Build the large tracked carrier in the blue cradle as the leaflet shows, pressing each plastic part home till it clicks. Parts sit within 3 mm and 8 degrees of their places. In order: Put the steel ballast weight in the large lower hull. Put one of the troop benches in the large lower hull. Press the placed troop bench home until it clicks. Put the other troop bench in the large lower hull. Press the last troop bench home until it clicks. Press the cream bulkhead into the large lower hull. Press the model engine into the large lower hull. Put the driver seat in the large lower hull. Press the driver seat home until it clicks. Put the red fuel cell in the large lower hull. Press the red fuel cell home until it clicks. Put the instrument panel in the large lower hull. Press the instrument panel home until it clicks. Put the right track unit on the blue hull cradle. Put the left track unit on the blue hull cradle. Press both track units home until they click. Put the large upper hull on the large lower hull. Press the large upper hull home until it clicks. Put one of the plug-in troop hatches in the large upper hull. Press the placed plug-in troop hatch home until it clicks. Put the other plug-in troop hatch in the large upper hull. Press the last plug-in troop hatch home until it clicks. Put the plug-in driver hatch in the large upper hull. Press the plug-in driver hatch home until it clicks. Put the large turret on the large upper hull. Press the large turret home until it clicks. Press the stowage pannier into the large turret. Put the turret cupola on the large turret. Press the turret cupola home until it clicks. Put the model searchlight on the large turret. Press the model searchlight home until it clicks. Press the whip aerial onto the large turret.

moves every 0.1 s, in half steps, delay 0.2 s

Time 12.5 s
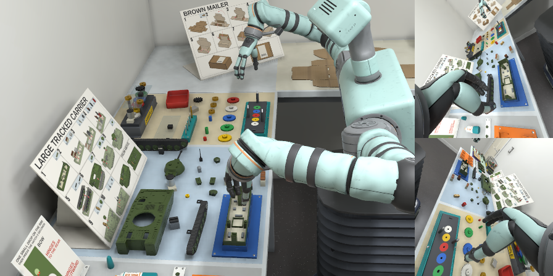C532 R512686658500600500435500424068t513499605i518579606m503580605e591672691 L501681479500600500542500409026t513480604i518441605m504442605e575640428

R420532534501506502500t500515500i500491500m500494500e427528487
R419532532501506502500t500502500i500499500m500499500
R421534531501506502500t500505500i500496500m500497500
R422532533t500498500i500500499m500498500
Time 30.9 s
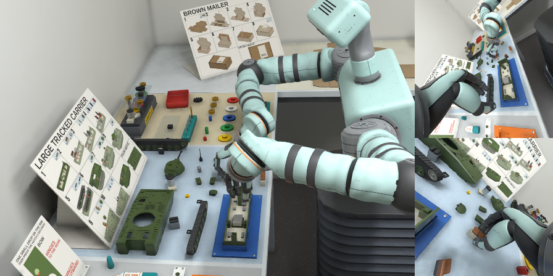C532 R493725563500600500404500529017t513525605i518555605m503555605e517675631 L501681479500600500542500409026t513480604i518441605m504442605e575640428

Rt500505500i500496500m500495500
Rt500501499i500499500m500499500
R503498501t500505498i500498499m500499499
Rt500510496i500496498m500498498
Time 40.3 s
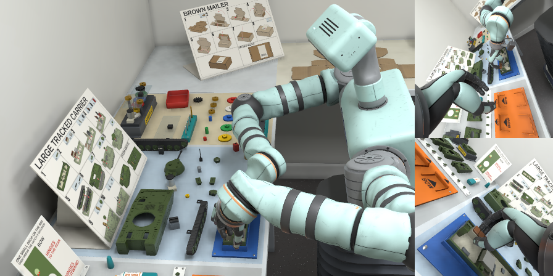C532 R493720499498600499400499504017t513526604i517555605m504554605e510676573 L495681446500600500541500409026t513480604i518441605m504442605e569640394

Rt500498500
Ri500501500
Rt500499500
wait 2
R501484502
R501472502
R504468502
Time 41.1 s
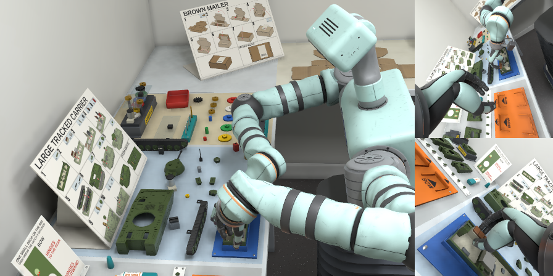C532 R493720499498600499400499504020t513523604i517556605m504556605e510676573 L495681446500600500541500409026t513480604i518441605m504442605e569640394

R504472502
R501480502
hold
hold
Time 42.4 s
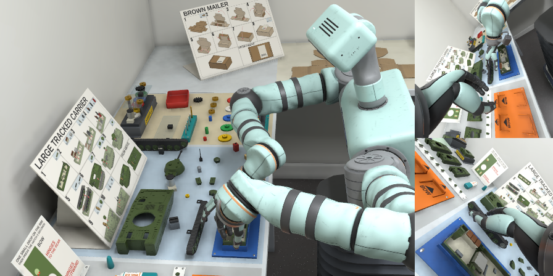C532 R492714499498600499400499504035t559561583i521608593m503609602e510672573 L495681446500600500541500409026t513480604i518441605m504442605e569640394

Rt497494505i495482514m499483512
Rt493482511i492453522m499443517
Rt484471510i494433516m501417491
Rt474464501i498442505m502432466
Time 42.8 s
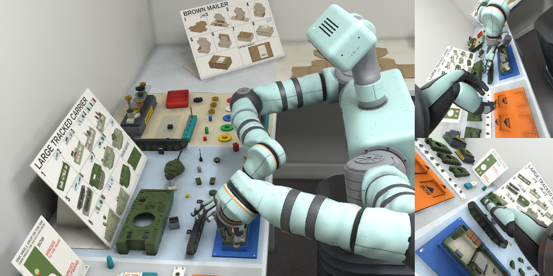C532 R492714499498600499400499504022t551583565i520612590m504624590e510672573 L495681446500600500541500409026t513480604i518441605m504442605e569640394

Rt475469497i500466498m504465460
Rt482479494
Rt492492495i500495499
Rt497497498m500499497
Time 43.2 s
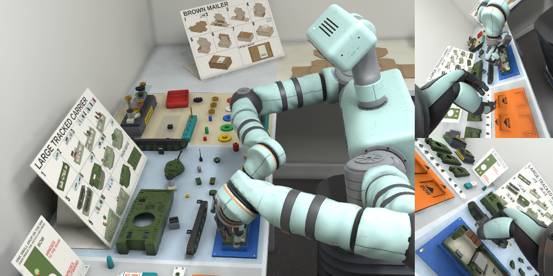C532 R492714499498600499400499504000t528548572i514545606m505539571e510672573 L495681446500600500541500409026t513480604i518441605m504442605e569640394

R502502503t499499499
R502512508501500497500t499499499
R501516509t499499499
R501512506
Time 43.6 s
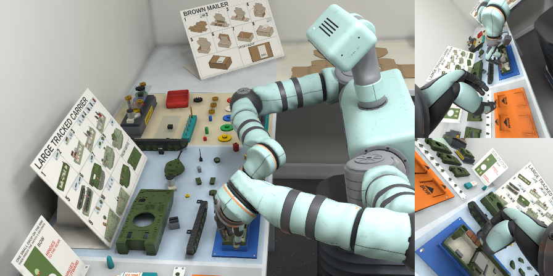C532 R492714499498600499400499504000t519538569i514541605m505537563e510672573 L495681446500600500541500409026t513480604i518441605m504442605e569640394

R502508503t499500499
R503508501
R503512501502500499500
R504516502
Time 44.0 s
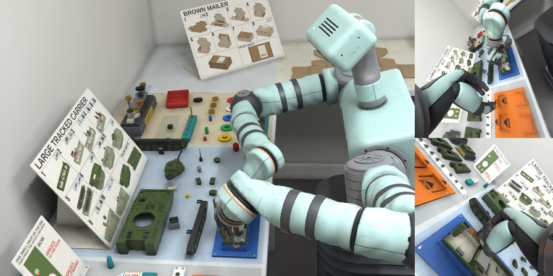C532 R492717500500600499400500504000t518537568i515539604m505536562e510674574 L495681446500600500541500409026t513480604i518441605m504442605e569640394

R504520502
R504524502i500502501
R505526501
hold
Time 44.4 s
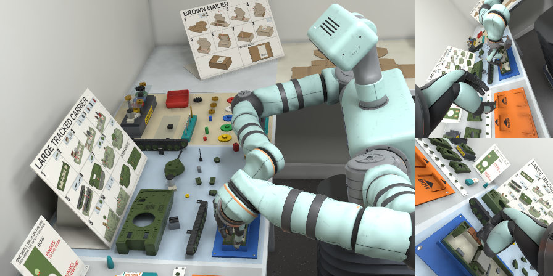C532 R492718500499600500400499504000t518537567i515538604m505536562e510674574 L496681446500600500541500409026t513480604i518441605m504442605e569640394

R507526500i499504501
hold
Ri499506502
Ri499504502
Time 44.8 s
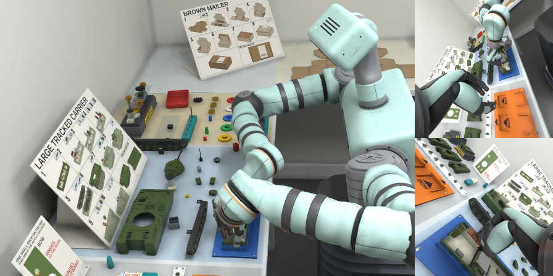C532 R491718500499600499400499504000t518537567i515537603m505536562e510675574 L496681446500600500541500409026t513480604i518441605m504442605e569640394

hold
R509520499i499505502
R507506500i499506502e502512499
R505496501i499506502
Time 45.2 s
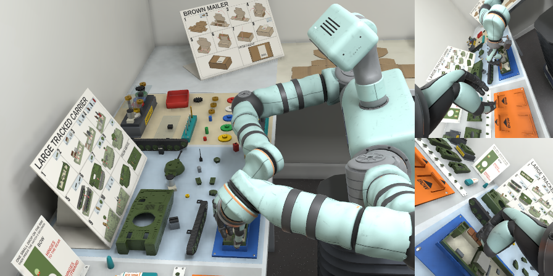C532 R492718500499600499400499504000t518537567i515537604m505536562e510675574 L496681446500600500541500409026t513480604i518441605m504442605e569640394

R504490502i499506502
R504482502i499506502
R505476501i500501500
R504480502i500497499
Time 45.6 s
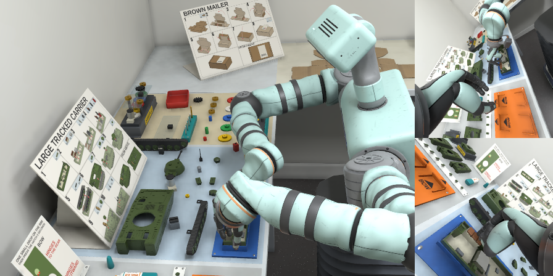C532 R492717500500600500400500504000t518537567i514543606m505536562e510675574 L495681446500600500541500409026t513480604i518441605m504442605e569640394

Ri501496499
R503496501
hold
hold
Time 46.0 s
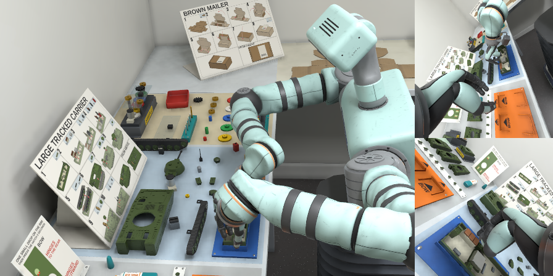C532 R492714500500600500400500504000t518537567i514542605m505536562e510672574 L496681446500600500541500409026t513480604i518441605m504442605e569640394

hold
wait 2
R501484502
R501472502
R504470502
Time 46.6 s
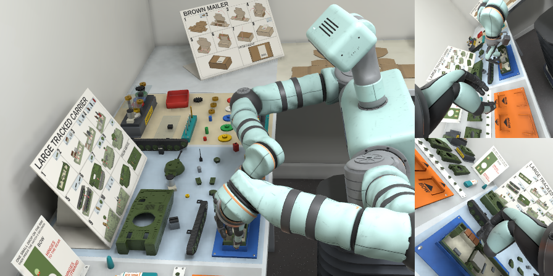C532 R492713500500600500400500504000t518537567i515540605m505536562e510672574 L495681446500600500541500409026t513480604i518441605m504442605e569640394

R504472502
hold
R501492502
hold
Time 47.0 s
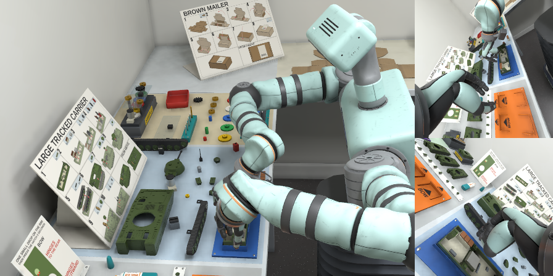C532 R492708500500600500400500504000t518537567i515540605m505536562e509667574 L495681446500600500541500409026t513480604i518441605m504442605e569640394

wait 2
Rt500500507i499507502m500500503
Rt498493525i499523504m499503518
Rt496472536i501538502m498521536
Rt496457529i503540498m498541537
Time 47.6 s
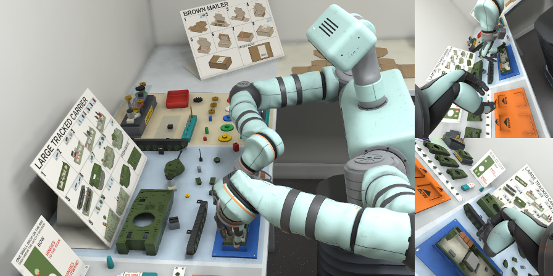C532 R492708500500600500400500504000t518537569i515542605m505536563e509667574 L495681446500600500541500409026t513480604i518441605m504442605e569640394

Rt497460513i504528496m499549524
Rt499474500m500532507
Rm500518500
hold
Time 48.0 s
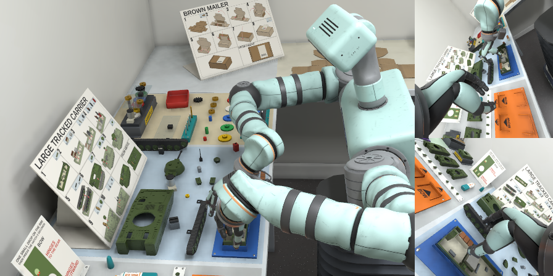C532 R492708500500600500400500504064t513501606i516584606m503572605e509667574 L495681446500600500541500409026t513480604i518441605m504442605e569640394

Rm500504500
hold
B497499500
B487495500
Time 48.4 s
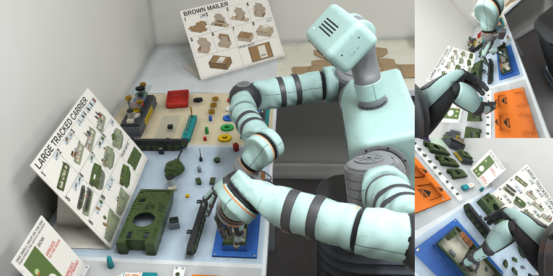C532 R492708500500600500400500504080t513490603i518589604m503589605e509667574 L495681446500600500541500409026t513480604i518441605m504442605e569640394

B472489500
B460484500
B454482500
B454482500
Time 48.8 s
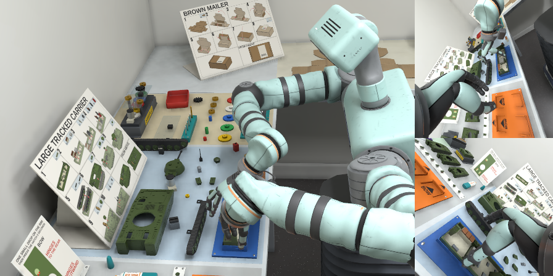C532 R497709501501600500400501504080t513490603i518589604m503590605e516667575 L500682447501600500541500409026t513480604i518441605m504442605e576640396

B460485500
B472490500
B488495500
hold
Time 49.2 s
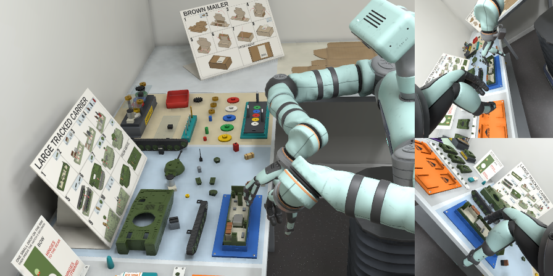C532 R520707507500600500400500504080t513490603i518589604m503590605e536667580 L523680453499600500541500409026t513480604i518441605m504442605e596640401

hold
hold
hold
hold
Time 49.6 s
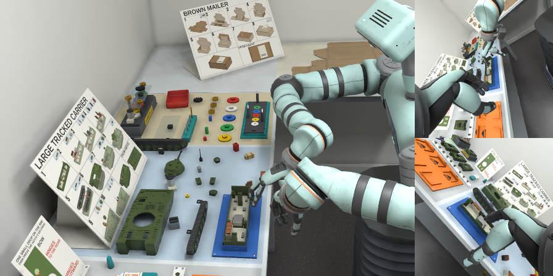C532 R521708507501600500400501504080t513490603i518589604m503590605e539668581 L524681453500600500541500409026t513480604i518441605m504442605e598640402

hold
hold
hold
hold
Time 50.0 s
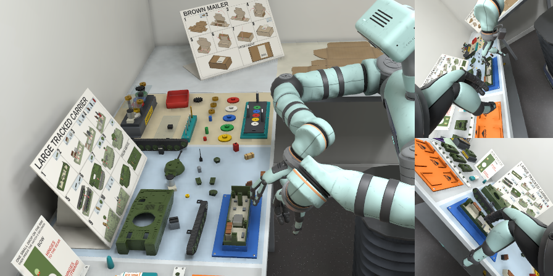C532 R522707507500600500400500504080t513490603i518589604m503590605e539667581 L526681453500600500541500409026t513480604i518441605m504442605e599640402

hold
hold
hold
hold
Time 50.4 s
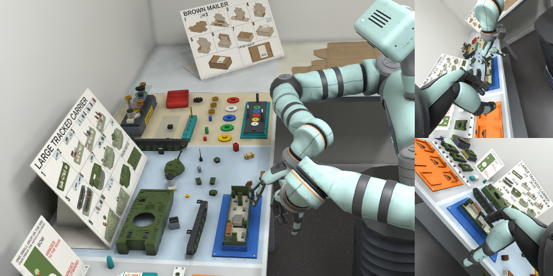C532 R522708507500600500400500504080t513490603i518589604m503590605e539667581 L525681453500600500541500409026t513480604i518441605m504442605e599640402

hold
R502498515
R501496532t499507501i500497501m500497500
R500496551500502500500t499513501i500492501m500491500
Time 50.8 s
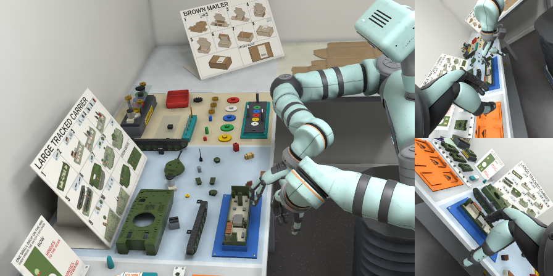C532 R522708507500600500400500504080t513490603i518589604m503590605e539667581 L525681453500600500541500409026t513480604i518441605m504442605e599640402

R498496567500504500500t500516501i500489501m500487500
R497498581500504500500t500513500i500488500m500487500e503508575
R498498590500504500500t500512500i500490500m500488500e508512584
R497498593500504500500t500513500i500489500m500488500e514510587
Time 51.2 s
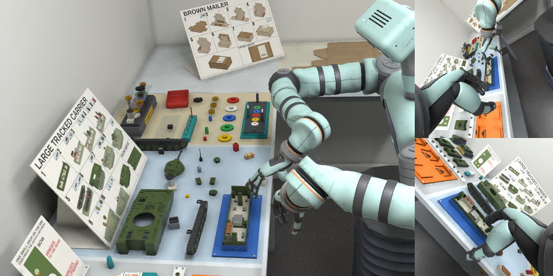C532 R521707517500600500400500505067t513501605i518581606m503582605e539666591 L525681453500600500541500409026t513480604i518441605m504442605e599640402

R495496594502504499500t500508500i500489500m500488500e522510587
R496498595502504499500t500505500i500489500m500489500e529512588
R497500593500504500500t500503500i500495500m500495500e534514585
R495506586500504500500t500503500i500495500m500496500e537520578
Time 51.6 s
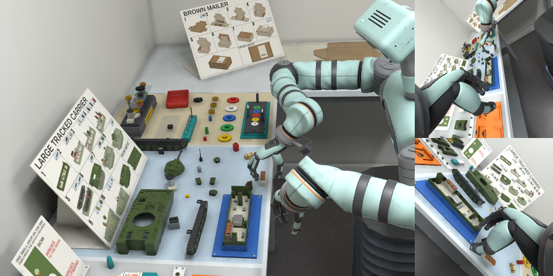C532 R520708535500600499400500508042t513514605i518569606m503568605e542668610 L525681453500600500541500409026t513480604i518441605m504442605e599640402

R497514576502504499500t500499500i500498500m500499500e537526562
R498528552t501513497i500489498m500495499e529532541
R501536525t500502500i500499500m500499500
R502532511t501512497i500493498m500496499
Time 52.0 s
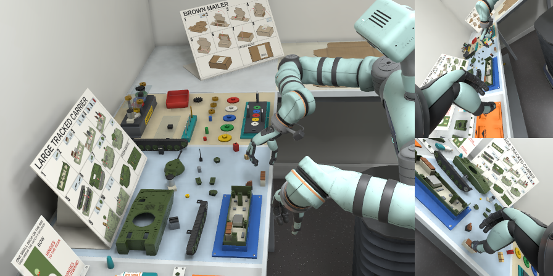C532 R519709554500600499401500510030t513518605i518561606m503560605e550673628 L525681453500600500541500409026t513480604i518441605m504442605e599640402

R502524503t499496501i500504501m500501501
R503514501
R503506501i500505501
Rm500501500
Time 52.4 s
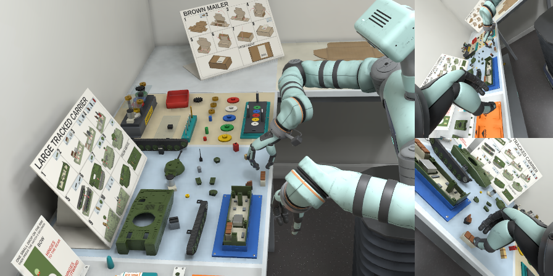C532 R518717560500600500401500511017t513526603i518554605m503557605e553678631 L525681453500600500541500409026t513480604i518441605m504442605e599640402

hold
Rt500499500
hold
hold
R503498501
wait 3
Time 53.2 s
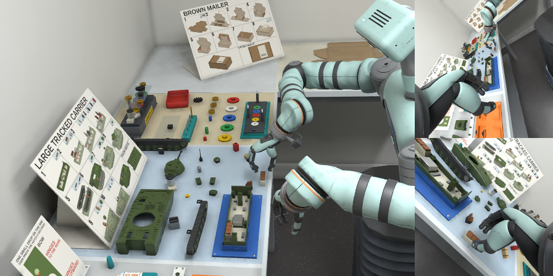C532 R519718559500600500401500511027t512520604i518559606m503559605e553679631 L525681453500600500541500409026t513480604i518441605m504442605e599640402

R501510502
R502522503
R504522502
R503518501
R501512502
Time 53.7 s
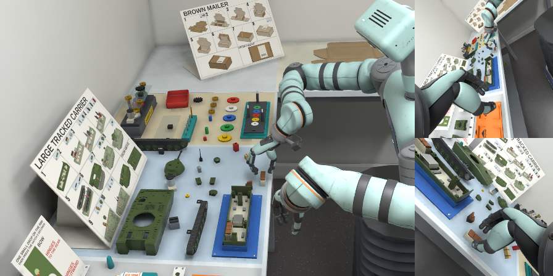C532 R518721560500600500401500511027t512520604i518559606m503559605e553681631 L525681453500600500541500409026t513480604i518441605m504442605e599640402

R501508502
hold
R503498501
Rt500503500i500496500m500497500
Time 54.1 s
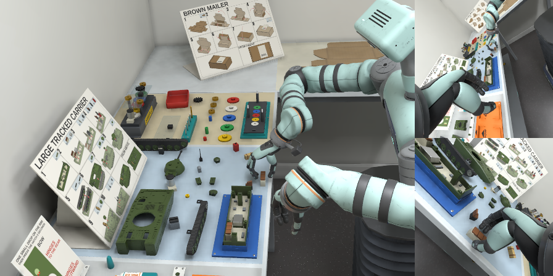C532 R518725560500600500401500511027t512520604i518559606m503559605e554684631 L525681453500600500541500409026t513480604i518441605m504442605e599640402

Rt500505500i500494500m500495500
Ri500494500m500495500
Rt500504500i500494500m500495500
Rt500504500i500494500m500495500
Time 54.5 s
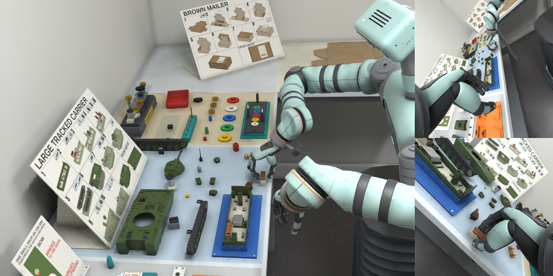C532 R518725560500600500401500511020t512523604i518555606m503555605e554684631 L525681453500600500541500409026t513480604i518441605m504442605e599640402

Ri500494500m500495500
Rt500504500i500493500m500494500
Rt500501499i500497499m500499499
Rt501506498i500496498m500499499
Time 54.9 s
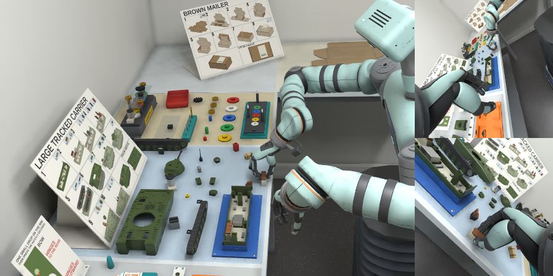C532 R518725560500600500401500511012t512525605i518549606m503550606e554684631 L525681453500600500541500409026t513480604i518441605m504442605e599640402

Rt501511497i500495497m500499498
Rt501513496i499493497m500497498
hold
Rt501511497
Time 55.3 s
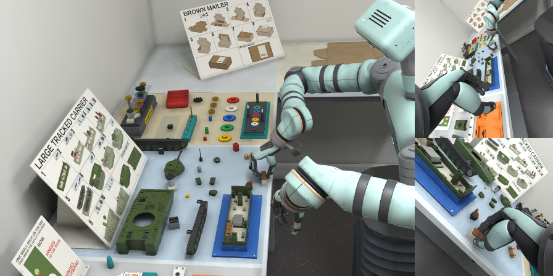C532 R518725560500600500401500511010t512526604i518548605m503550605e554684631 L525681453500600500541500409026t513480604i518441605m504442605e599640402

hold
hold
R504482502
R503464501
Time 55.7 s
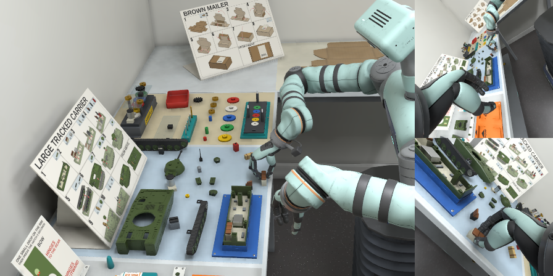C532 R518725560500600500401500511010t512527604i517548605m503550605e554684631 L525681453500600500541500409026t513480604i518441605m504442605e599640402

R502444499
R500428496
R494424474
R486430445
